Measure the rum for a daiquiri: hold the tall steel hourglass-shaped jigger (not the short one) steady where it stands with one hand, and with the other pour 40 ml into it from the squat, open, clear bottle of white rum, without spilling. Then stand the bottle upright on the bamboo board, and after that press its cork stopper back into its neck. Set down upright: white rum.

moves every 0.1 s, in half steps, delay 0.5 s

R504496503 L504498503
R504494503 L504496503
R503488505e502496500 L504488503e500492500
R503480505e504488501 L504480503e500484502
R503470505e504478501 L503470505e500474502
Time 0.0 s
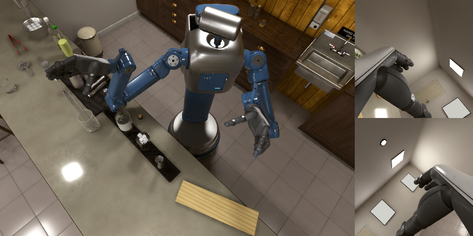C561 R392671385463489408412474539136t521485675i530648677m506649678r482650673l460647646e405791442 L575701341425483437434513574136t521515675i530352677m506351678r482350673l460353646e662809402

R504464503e502470500 L503466505e500468502
R504454503e500462500 L503456505e498460500
R504448503e498454498 L504448503e496454497
R503440505e497446495 L504442503e493448493
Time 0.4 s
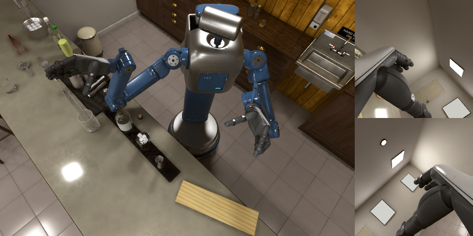C561 R392669385463489408411474539136t521485675i530648677m506649678r482650673l460647646e405790442 L575699341425483437434513574136t521515675i530352677m506351678r482350673l460353646e662807402

R503446505e498452498 L504448503e497452495
R504452503e502460500 L502454502e500458500
R504454503e504462501 L504454503e500458502
R504452503e502460498 L504452503e500456502
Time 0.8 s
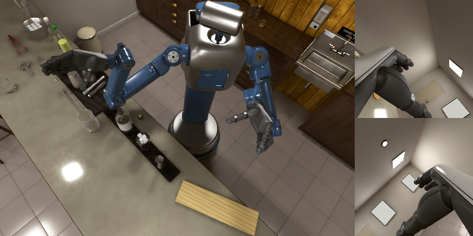C561 R392662385463489408412474539136t521485675i530648677m506649678r482650673l460647646e405784442 L575691341425482437434513574136t521515675i530352677m506351678r482350673l460353646e662802402

R503452505e502458498 L503452505e500456500
R505452505e502458498 L503454505e500456500
R503454505e502460500 L503456505e500458502
R504452503e502460500 L504454503e500458500
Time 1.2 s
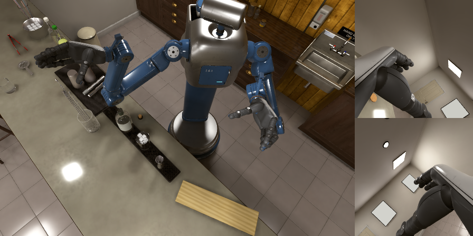C561 R392650385463489408411474539136t521484675i530648677m506649678r482650673l460647646e405770441 L575680341425483437434513574136t521515675i530352677m506351678r482350673l460353646e661789401

R504454503e502462500 L504454503e500460502
R504452503e502458500 L504452503e498458500
R503454505e502462500 L503456505e500458502
R503456505e504464501 L503456505e500460502
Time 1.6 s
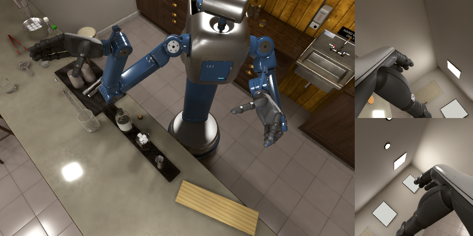C561 R392642385463489408411474539136t521484675i530648677m506649678r482650673l460647646e405763441 L575672341425483437434513574136t521515675i530352677m506351678r482350673l460353646e661782401

R505454505e504462499 L504456503e500458502
R506452503e502458498 L504452503e498456500
R504454503e502460500 L504456503e500458502
R504454503e502462500 L503456505e500460502
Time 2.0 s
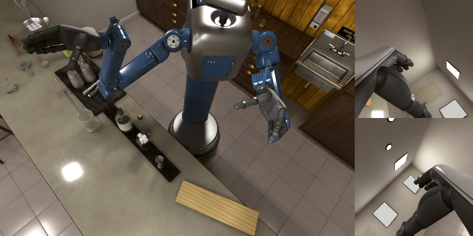C561 R392631385463489408411474539136t521484675i530648677m506649678r482650673l460647646e404752441 L575661341425483437434513574136t521515675i530352677m506351678r482350673l460353646e661771401

R503454505e502462500 L503456505e500460502
R503454505e502462500 L503454505e500458502
R503454505e502462500 L504454503e500458502
R503450505e502458498 L504452503e498456500
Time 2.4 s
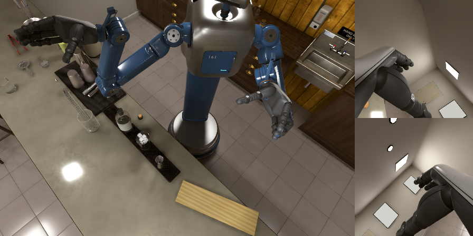C561 R392622385463489408412474539136t521484675i530648677m506649678r482650673l460647646e405743441 L575652341425483437434513574136t521515675i530352677m506351678r482350673l460353646e661762401

R505452505e502458498 L504454503e500458500
R506454503e502462500 L504456503e500458502
R506454503e502462500 L504454503e500458502
R504456503e504464501 L503456505e501460504
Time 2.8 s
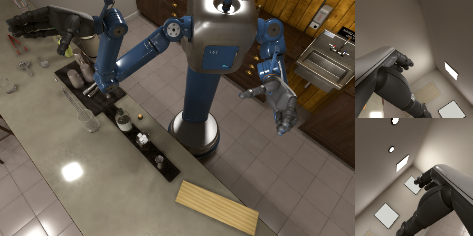C561 R392615385463489408411474539136t521484675i530648677m506649678r482650673l460647646e405736441 L575645341425483437434513574136t521515675i530352677m506351678r482350673l460353646e661755401

R503462505e507470503 L503462505e504464509
R503470505e507480503 L505472505e504474509
R503478505e504486501 L506480503e501484504
Le498494500
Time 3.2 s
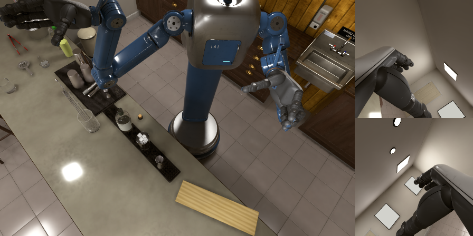C561 R392604385463489408411474539136t521485675i530648677m506649678r482650673l460647646e405725441 L575634341425483437434513574136t521515675i530352677m506351678r482350673l460353646e661743401

hold
hold
hold
hold
